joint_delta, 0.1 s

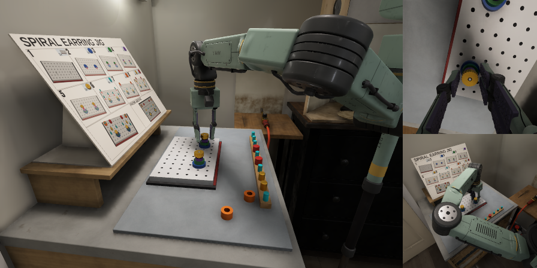R joints -48 112 86 107 68 87 -166, 689 -65 74, 0 0 -100, 96 29 0, 34. Torso joints 618. Base. Camera 601 588 345, 14 -91 -38, -99 -14 -1

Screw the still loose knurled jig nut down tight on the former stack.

R499500500501500500501466 B500500500
